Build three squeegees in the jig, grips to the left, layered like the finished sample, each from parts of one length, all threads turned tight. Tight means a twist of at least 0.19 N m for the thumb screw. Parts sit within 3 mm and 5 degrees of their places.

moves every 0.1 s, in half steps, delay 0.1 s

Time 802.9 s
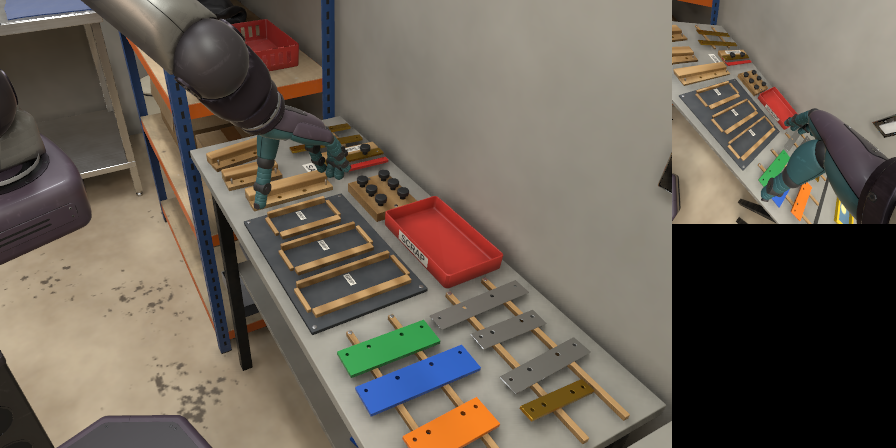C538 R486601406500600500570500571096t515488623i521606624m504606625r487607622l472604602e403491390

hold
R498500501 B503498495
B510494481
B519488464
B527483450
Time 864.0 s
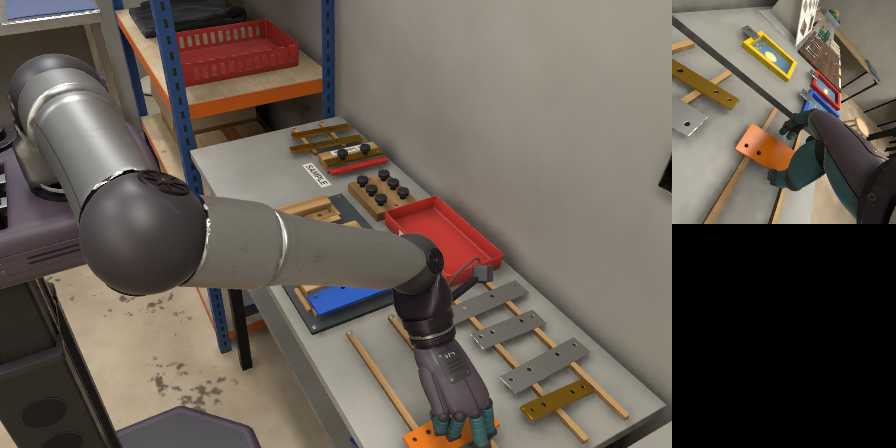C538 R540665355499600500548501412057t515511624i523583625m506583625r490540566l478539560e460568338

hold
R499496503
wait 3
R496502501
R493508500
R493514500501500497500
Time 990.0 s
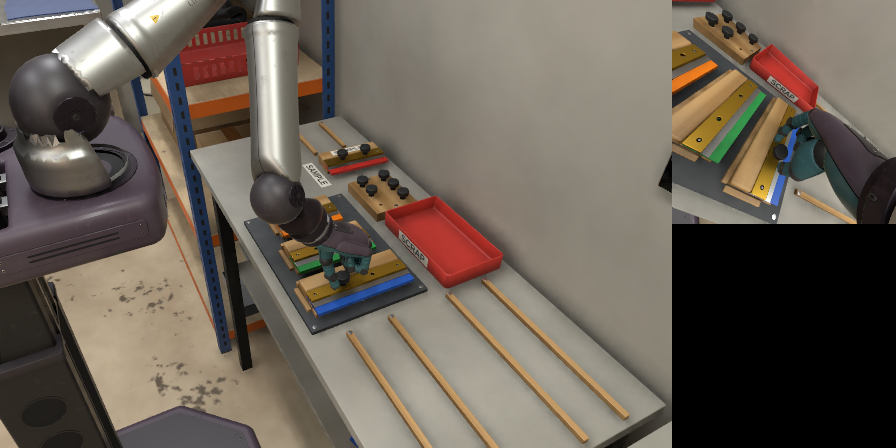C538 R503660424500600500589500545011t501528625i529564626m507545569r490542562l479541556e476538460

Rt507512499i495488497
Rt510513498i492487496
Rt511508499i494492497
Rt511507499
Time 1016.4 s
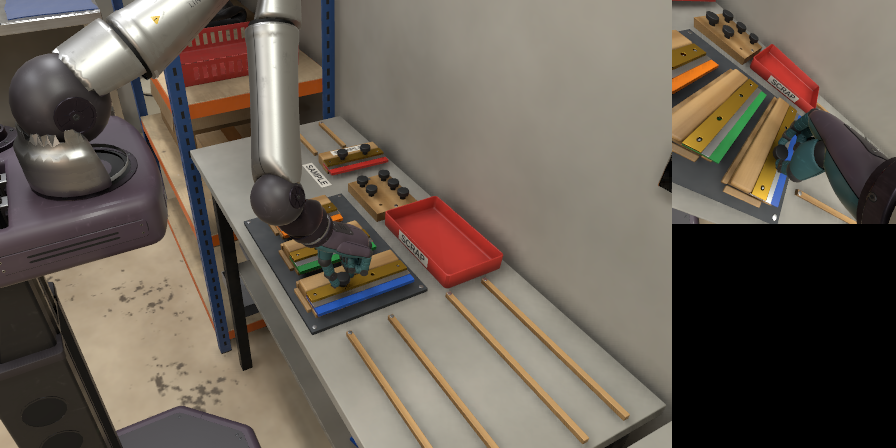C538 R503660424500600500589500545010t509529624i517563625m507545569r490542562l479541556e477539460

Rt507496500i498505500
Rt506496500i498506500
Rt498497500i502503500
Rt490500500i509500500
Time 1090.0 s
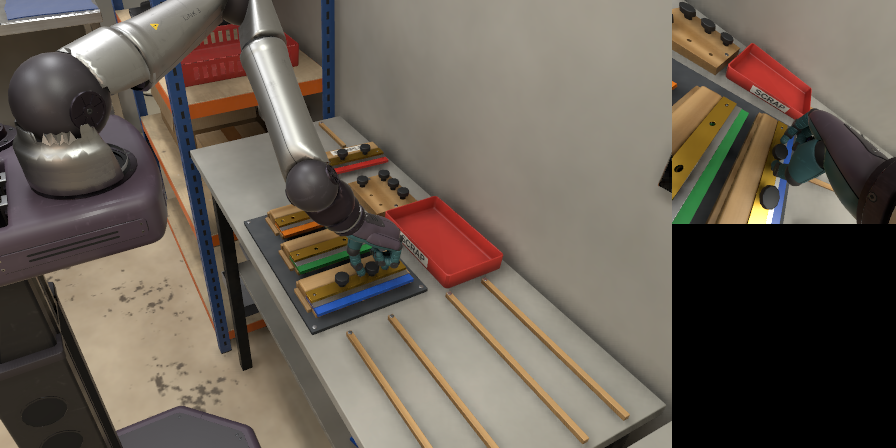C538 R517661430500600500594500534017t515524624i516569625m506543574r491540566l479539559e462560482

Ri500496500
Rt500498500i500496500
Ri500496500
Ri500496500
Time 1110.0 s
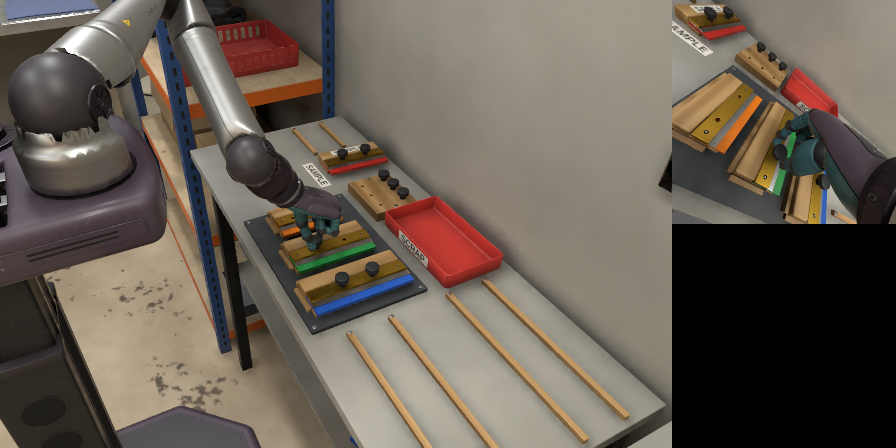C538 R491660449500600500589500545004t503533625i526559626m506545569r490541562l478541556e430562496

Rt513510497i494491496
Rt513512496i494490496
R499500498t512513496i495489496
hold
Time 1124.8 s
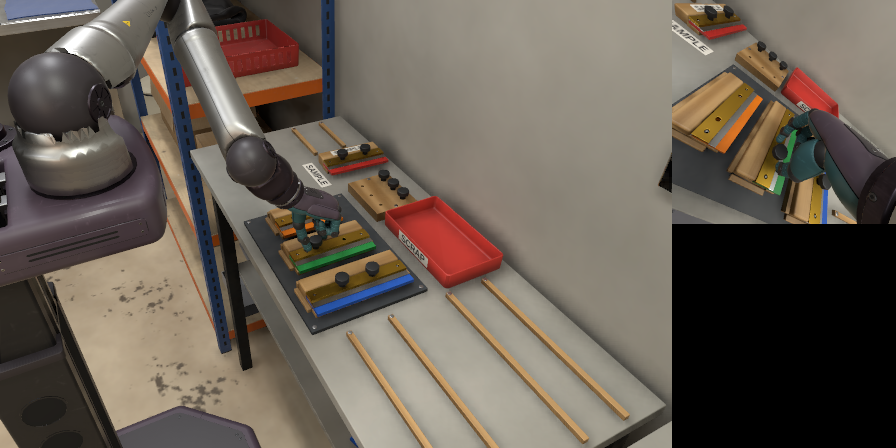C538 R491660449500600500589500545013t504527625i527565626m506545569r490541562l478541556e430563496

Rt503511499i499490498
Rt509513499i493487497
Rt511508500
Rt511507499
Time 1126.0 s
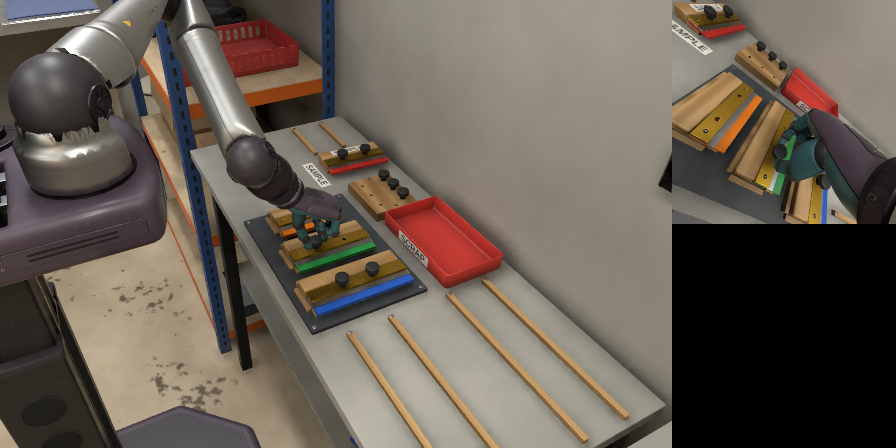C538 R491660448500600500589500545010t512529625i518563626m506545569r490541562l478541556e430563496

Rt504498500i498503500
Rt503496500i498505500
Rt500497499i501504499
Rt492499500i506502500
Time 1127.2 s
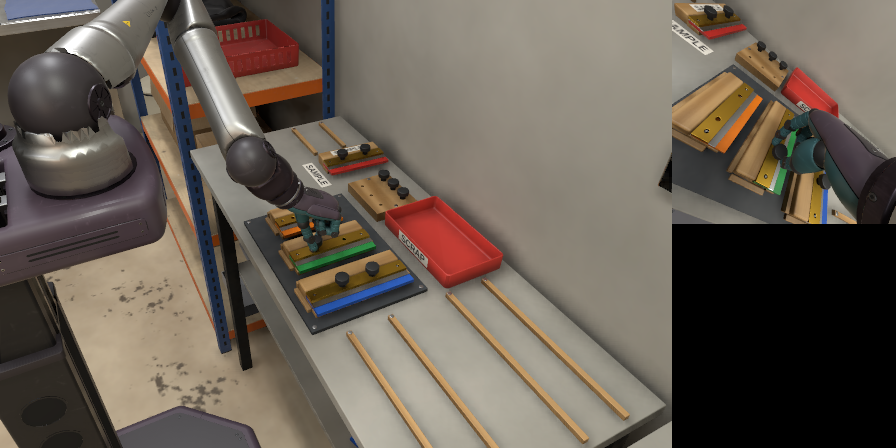C538 R491660448500600500589500545001t502535625i529557625m506545569r490541562l478541556e430563496

Ri494492496
Rt512508498i493492496
Rt513509497i493492496
Rt513510496i493491496
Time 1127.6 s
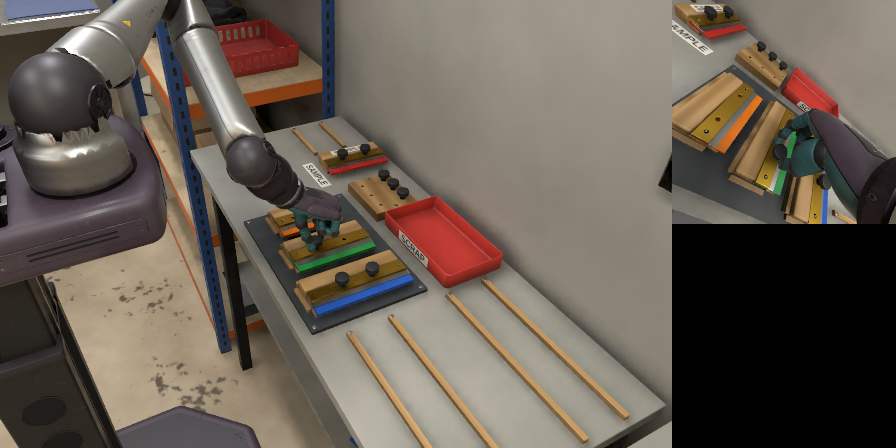C538 R491660449500600500589500545006t505531625i524561625m506545569r490541562l478541556e430563496

Rt512512496i494489496
Rt511513496
hold
Rt504500499i499502500
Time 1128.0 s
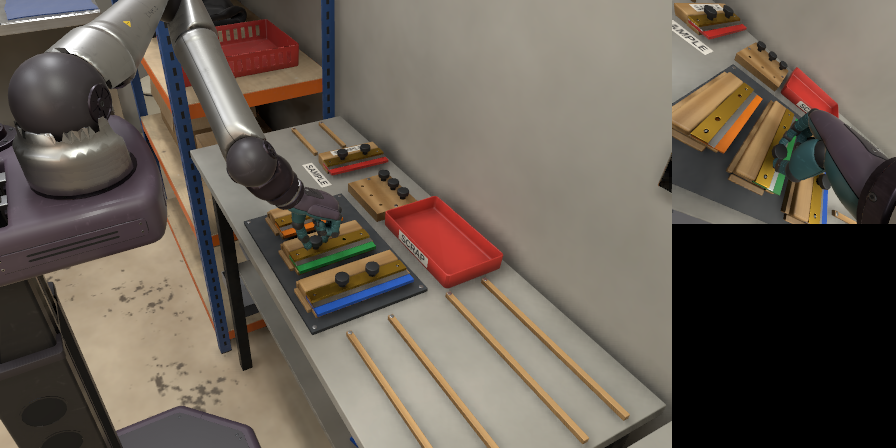C538 R491660448500600500589500545011t514528625i516563625m506545569r490541562l478541556e430563496

Rt502496499i499505500
Ri499505500
Rt495498500i504503500
Rt488501500i511499500
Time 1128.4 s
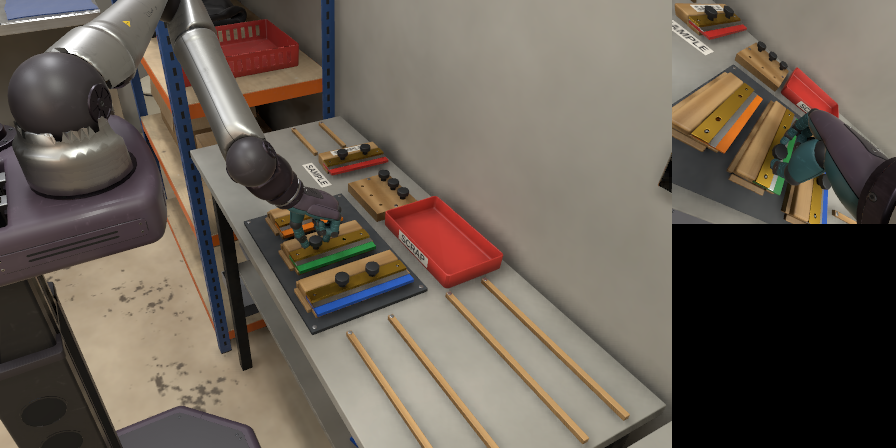C538 R491660449500600500589500545016t517525624i515568625m506545569r490541562l478541556e430563496

Rt484506500i515495500
Rt486508500i513493500
Rt495509500i505491499
Rt504511500i497489498
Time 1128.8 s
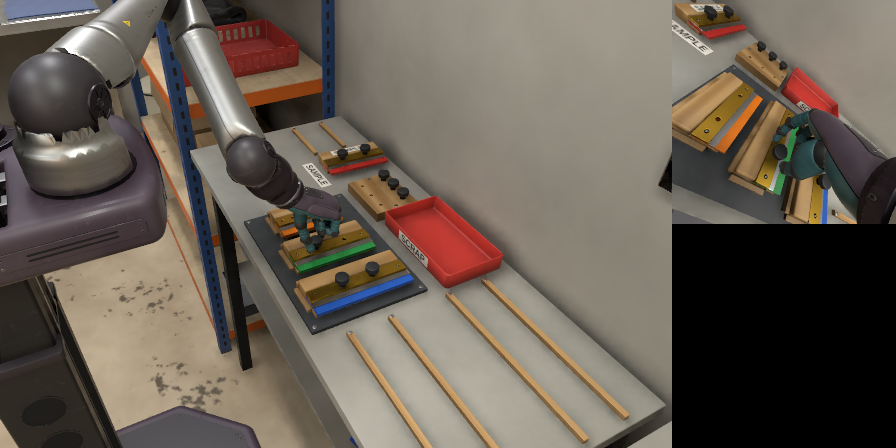C538 R491660448500600500589500545009t499530624i531563626m506545569r490541562l478541556e430563496

Rt510513499i493487497
Rt511508500
Rt511507499i495492497
Rt511507499i494492497
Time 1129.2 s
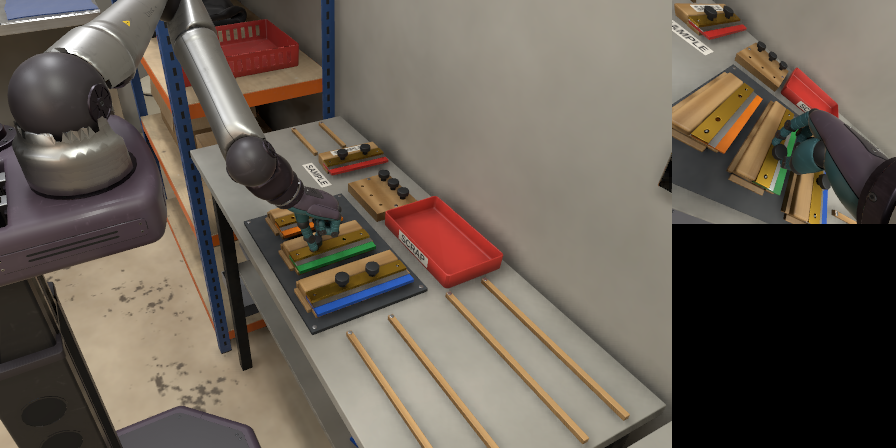C538 R491660448500600500589500545001t502535625i529557625m506545569r490541562l478541556e430563496

Rt511507498i493492496
Rt512508497i493492496
Rt512510497i493491496
Rt512511496i494490496
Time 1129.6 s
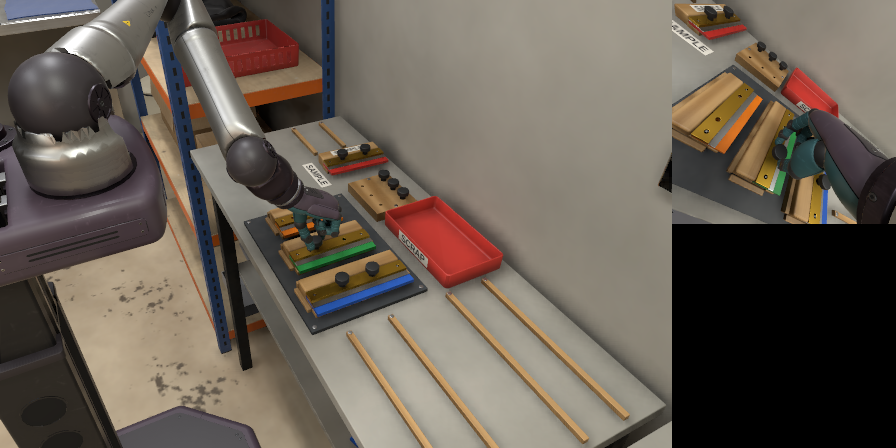C538 R491660449500600500589500545007t506531625i523561626m506545569r490541562l478541556e430563496

Rt511513496i495489496
Rt510514496
Rt505500500i498501500
Rt503497500i499504500
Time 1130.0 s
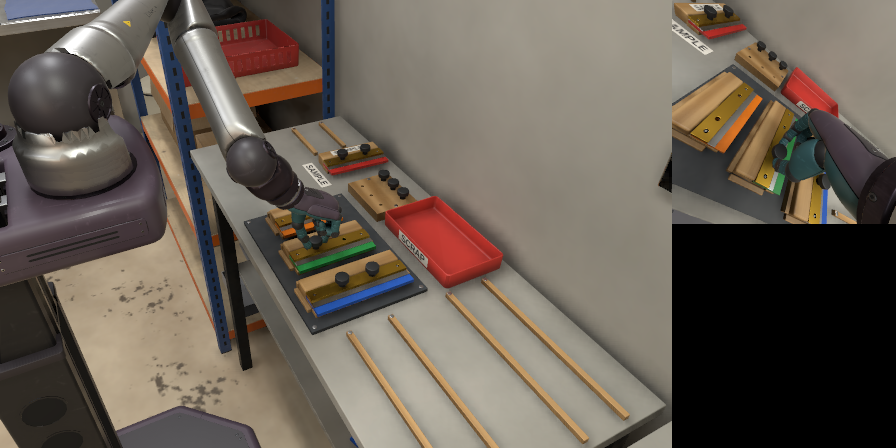C538 R491660448500600500589500545011t514528625i515563625m506545569r490541562l478541556e430563496

Rt502496500i499505500
Rt499497500i502504500
Rt491500500i508501500
Rt485504500i514496500
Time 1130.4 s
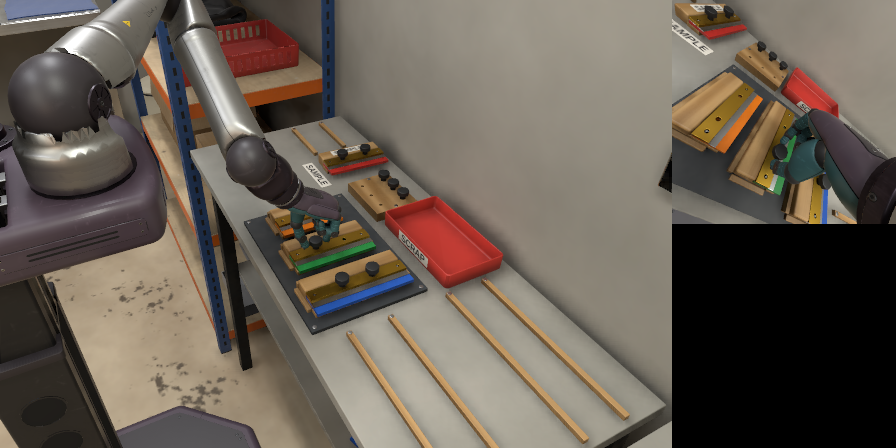C538 R491660449500600500589500545017t515525625i516568625m506545569r490541562l478541556e430563496

Rt484508500i514493500
Rt491509499i508492499
Rt501511499i500490499
Rt508512498i494488497
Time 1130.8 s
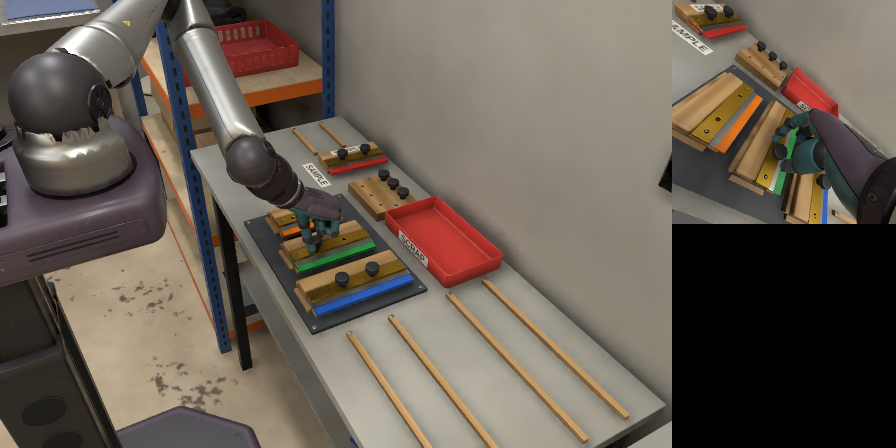C538 R491660448500600500589500545005t499532625i531561625m506545569r490541562l478541556e430563496

Rt510512499i493488497
Rt511507499i494491497
Rt511507499i495492497
Rt512507498i494492496
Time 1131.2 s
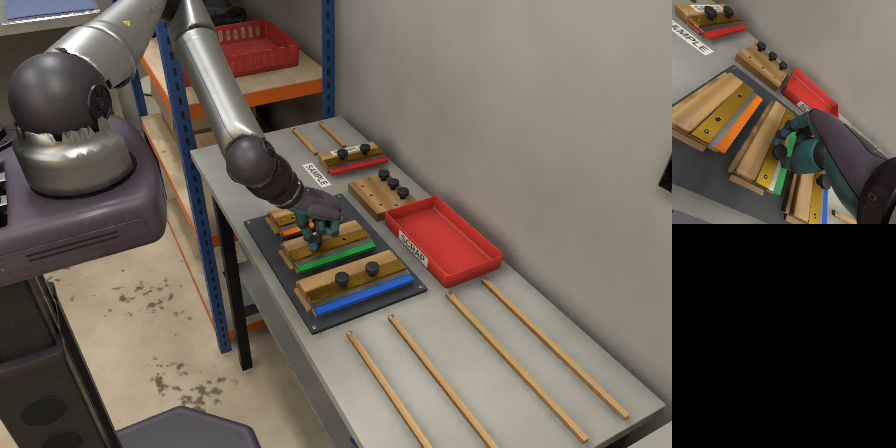C538 R491660449500600500589500545002t502535625i527558626m506545569r490541562l478541556e430563496

Rt513508498i494492496
Rt513509497i494491496
Rt513510497i494490496
Rt512512496i494489496
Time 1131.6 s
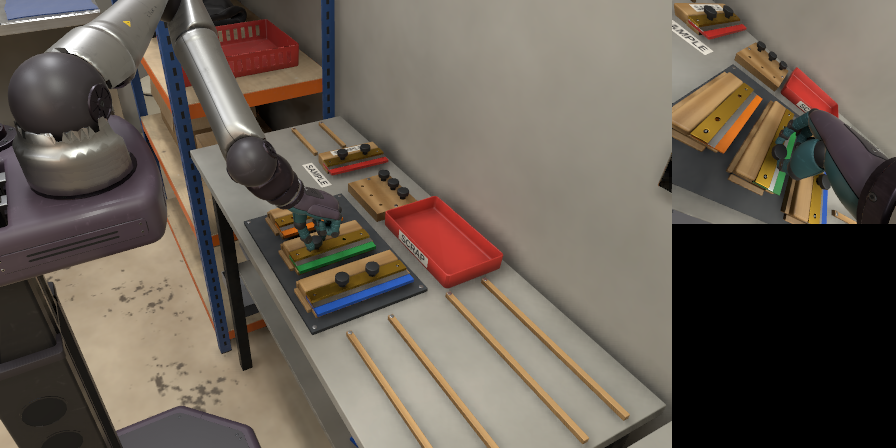C538 R491660448500600500589500545008t507530625i522562626m506545569r490541562l478541556e430563496

Rt511513496
hold
Rt504499500i499503500
Rt502496500i499505500
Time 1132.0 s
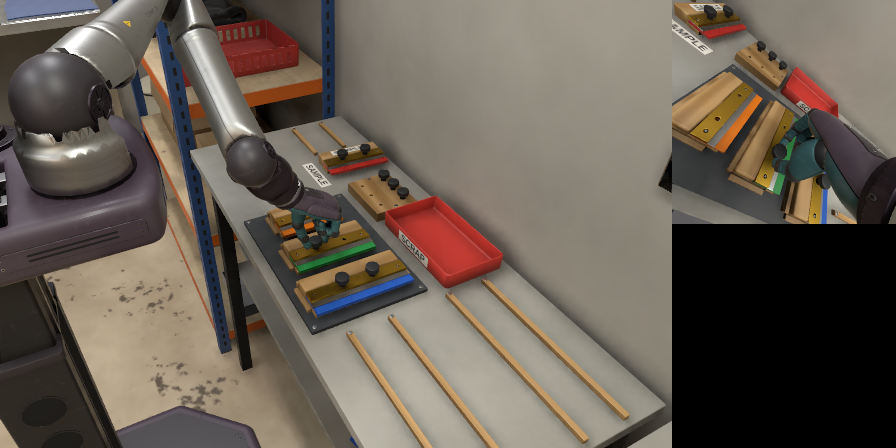C538 R491660448500600500589500545011t515528625i515563625m506545569r490541562l478541556e430563496

Rt500496500i500505500
Rt494498500i505503500
Rt488502500i512498500
Rt484506500i515494500
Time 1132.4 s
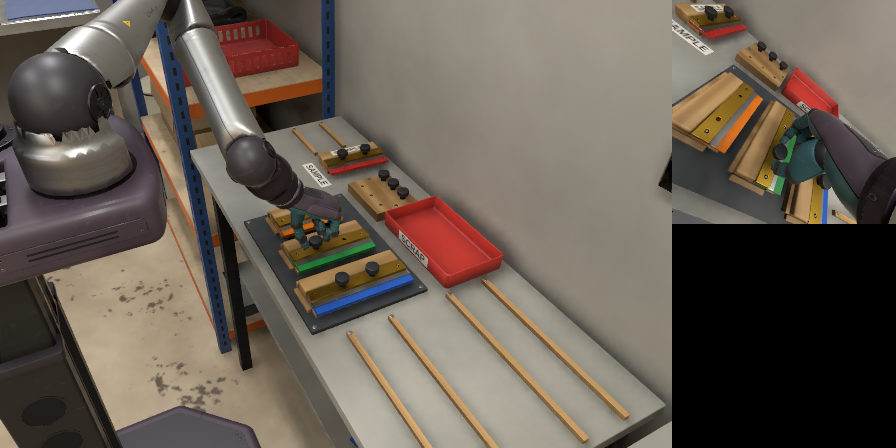C538 R491660449500600500589500545017t512525625i518568625m506545569r490541562l478541556e430563496

Rt488508500i511492500
Rt497510499i504491499
Rt506512499i496489498
Rt510513498i493487496
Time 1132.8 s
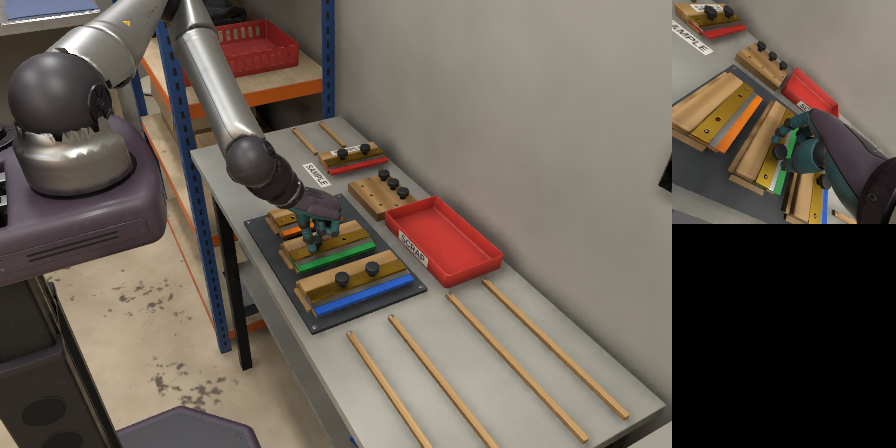C538 R491660448500600500589500545003t500534625i531559625m506545569r490541562l478541556e430563496

Rt511507499i494491497
hold
Rt511507499i494492497
Rt512508498i494492496
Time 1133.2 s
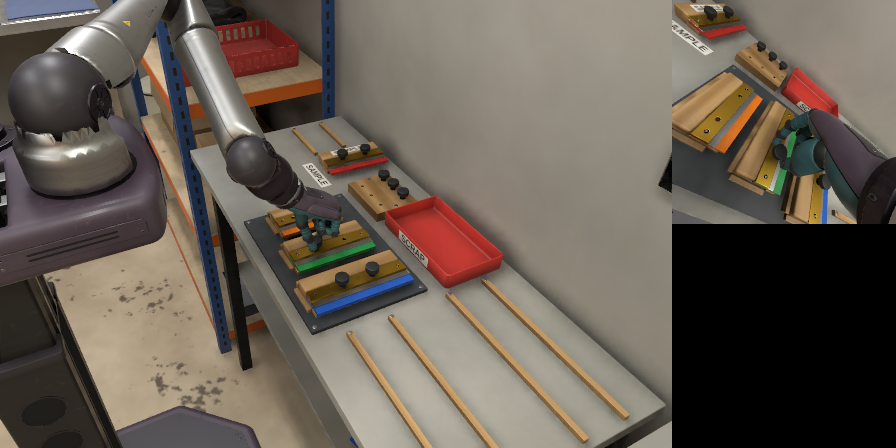C538 R491660448500600500589500545003t503534625i528558625m506545569r490541562l478541556e430563496

Rt512509497i493492496
Rt513510497i494491496
R499500498t513511496i494490496
Ri495489496
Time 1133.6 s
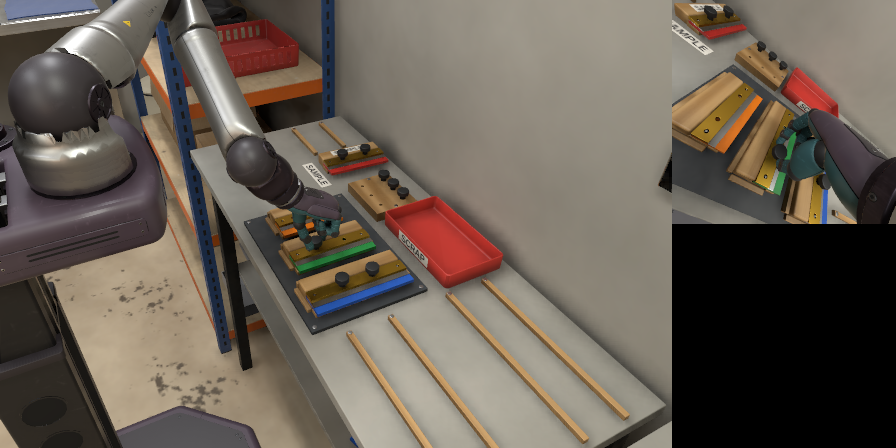C538 R491660448500600500589500545009t509530625i521562625m506545569r490541562l478541556e430563496

Rt510514496
Rt504500500i497502500
Rt503497500i499505500
Rt502496499
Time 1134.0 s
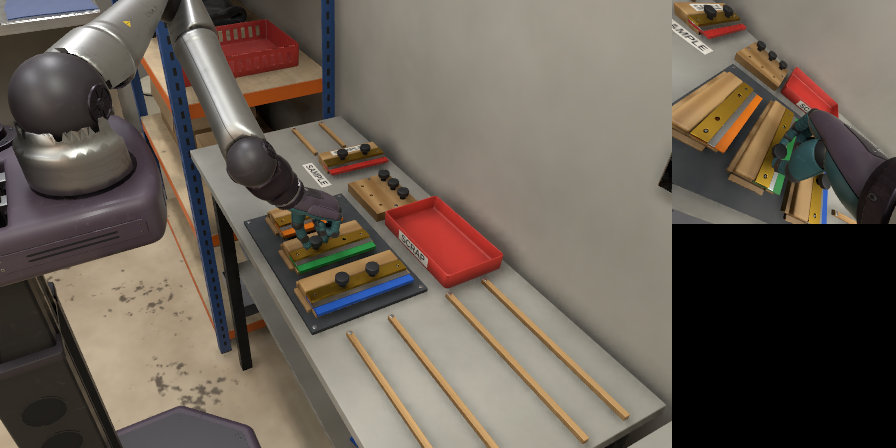C538 R491660448500600500589500545012t515528625i515564625m506545569r490541562l478541556e430563496

Rt498497500i503503500
Rt490500500i510500500
Rt484505500i514496500
Rt485508500i514493500
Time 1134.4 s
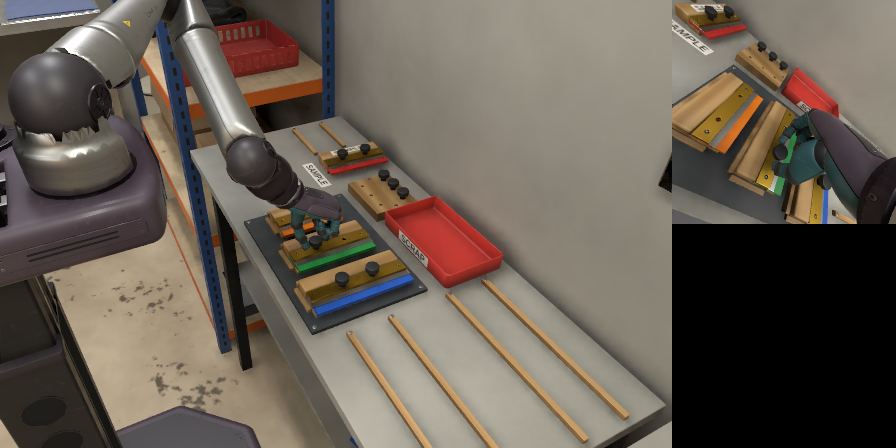C538 R491660449500600500589500545016t510525625i521567625m506545569r490541562l478541556e430563496

Rt493509500i507492500
Rt503511499i499490498
Rt509513499i493487497
Rt511509499i493490497
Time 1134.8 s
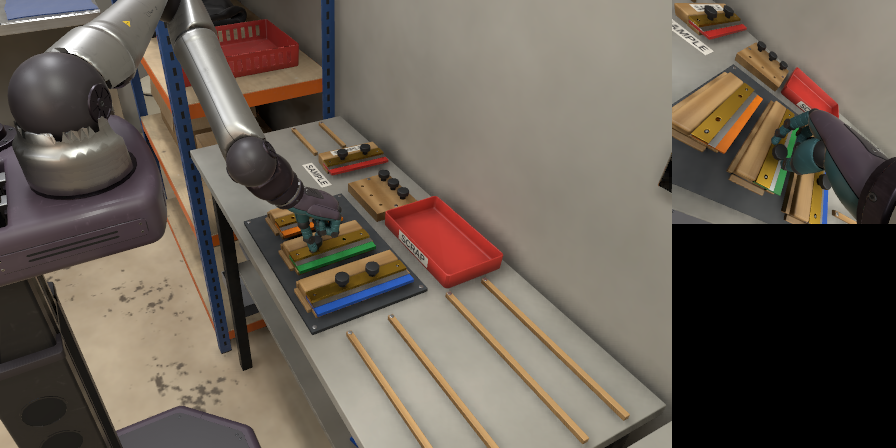C538 R491660448500600500589500545002t501535625i530558625m506545569r490541562l478541556e430563496

hold
Rt511507499i494492497
Rt511508498
Rt513509497i494492496
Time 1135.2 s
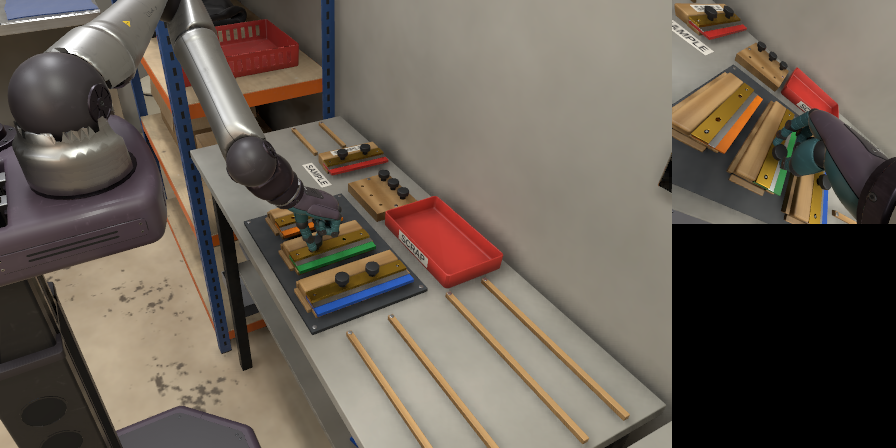C538 R491660449500600500589500545004t503533625i526559625m506545569r490541562l478541556e430563496

Rt513510497i494492496
Rt513511497i493491496
Rt512512496i494490496
Rt511513496
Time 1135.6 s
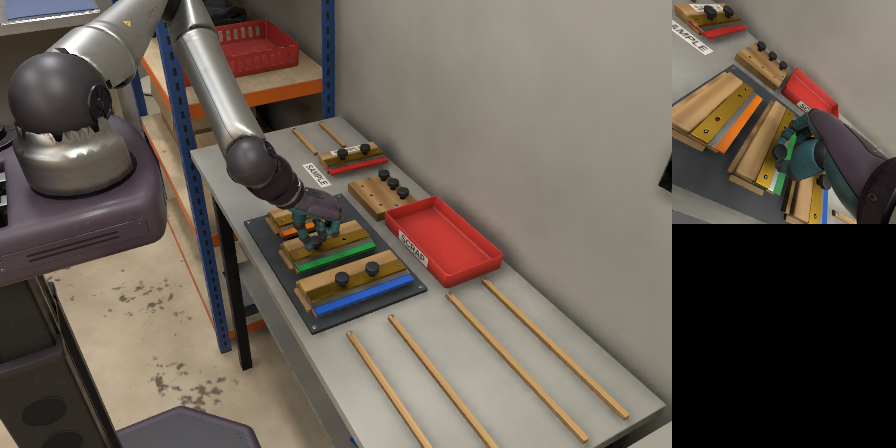C538 R491660448500600500589500545010t510529625i519563625m506545569r490541562l478541556e430563496

Rt505500499i497501500
Rt503498499i499503500
Rt502496499i499505500
Rt499497500i501504500
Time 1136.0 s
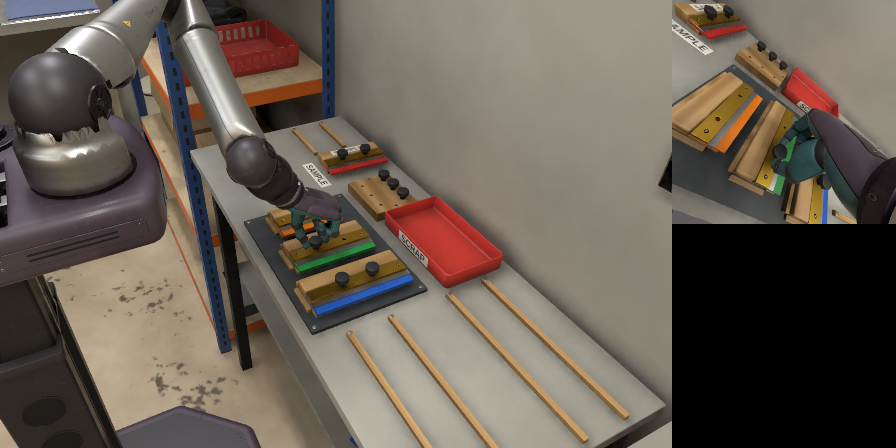C538 R491660449500600500589500545014t516526624i515565625m506545569r490541562l478541556e430563496

Rt493499500i507502500
Rt486503500i513497500
Rt484508500i515493500
Rt489509500i509492500
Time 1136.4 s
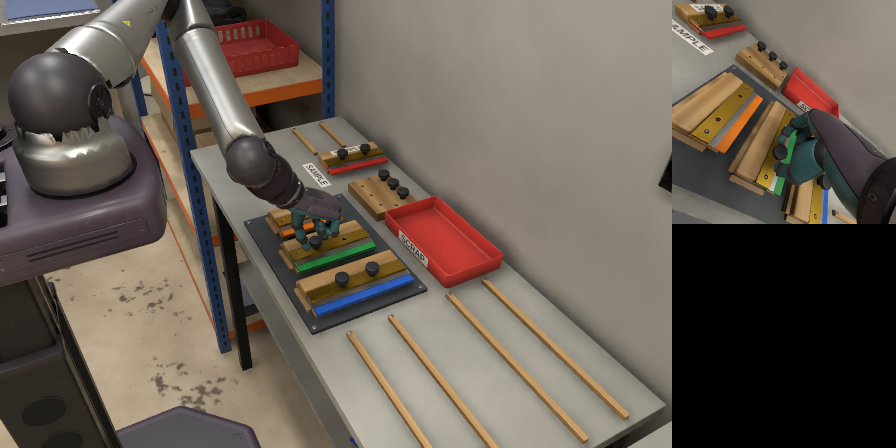C538 R491660449500600500589500545015t507526624i525566625m506545569r490541562l478541556e430563496

Rt499510500i502491499
Rt507512499i495488497
Rt510512499i493487496
Rt511508499i494492497
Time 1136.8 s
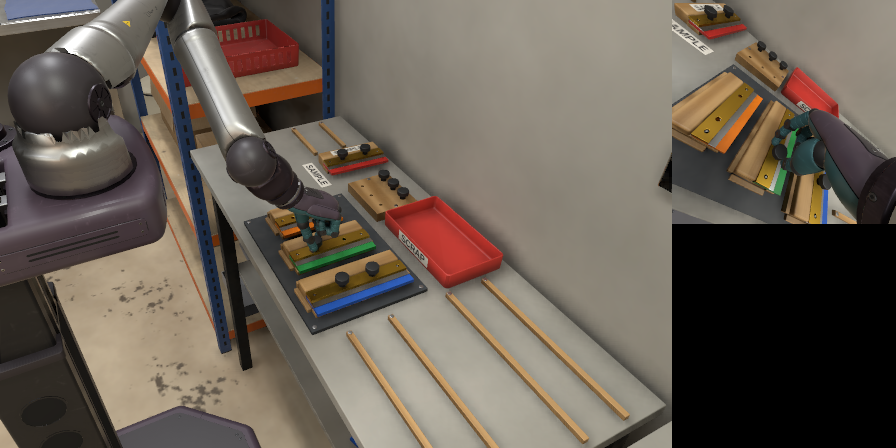C538 R491660449500600500589500545001t501535624i529557625m506545569r490541562l478541556e430563496

hold
Rt512507499i494492497
Rt512508498i494492496
Rt512509497i493492496
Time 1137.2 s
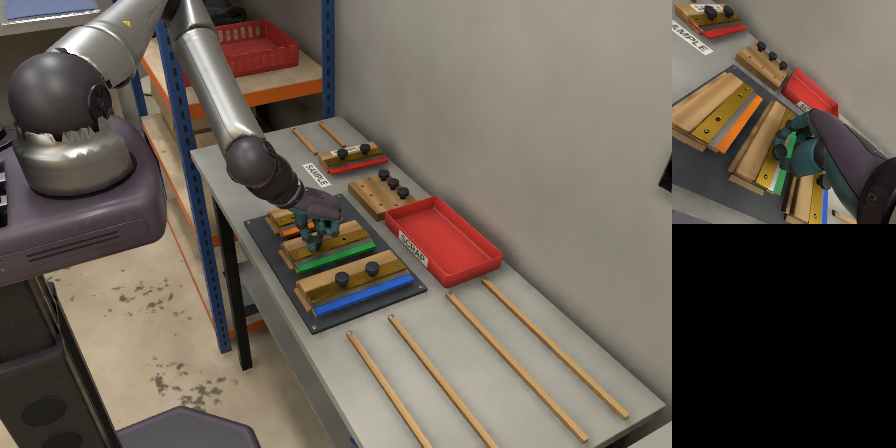C538 R491660449500600500589500545004t504533625i526559625m506545569r490541562l478541556e430563496

Rt513510497i494491496
Rt512512496i494490496
Rt511513496
Rt509514496
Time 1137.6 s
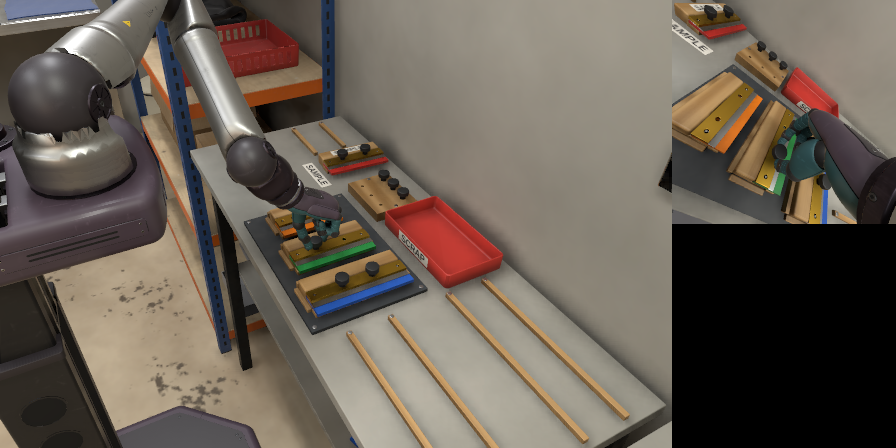C538 R491660448500600500589500545010t512529625i518563625m506545569r490541562l478541556e430563496

Rt504499499i498502500
Rt503496499i499505500
Rt501496500i499505500
Rt496498500i504503500
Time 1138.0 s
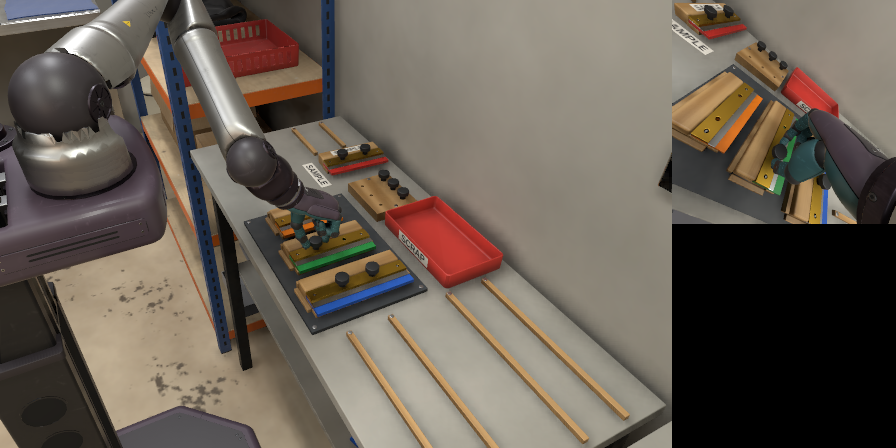C538 R491660449500600500589500545015t516526624i515566625m506545569r490541562l478541556e430563496

Rt488501500i510499500
Rt484506500i515495500
Rt486508500i513493500
Rt495510500i505492499
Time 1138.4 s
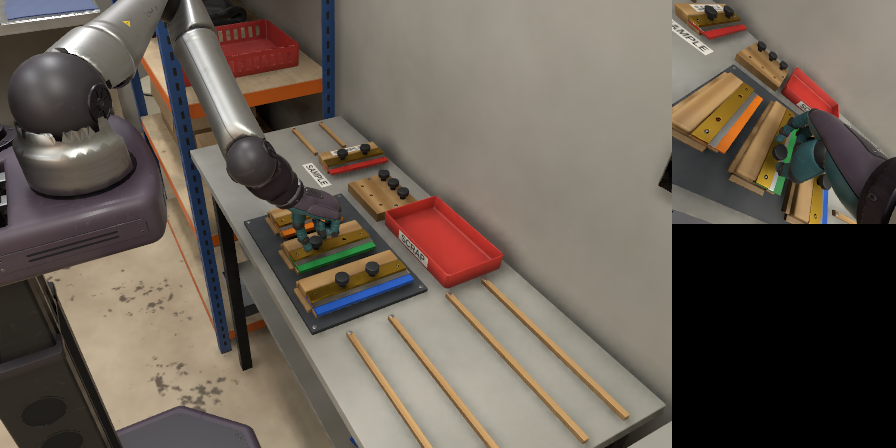C538 R491660449500600500589500545013t503527625i528565625m506545569r490541562l478541556e430563496

Rt504512499i497489498
Rt510513499i493487497
Rt511508500i494491498
Rt511507499
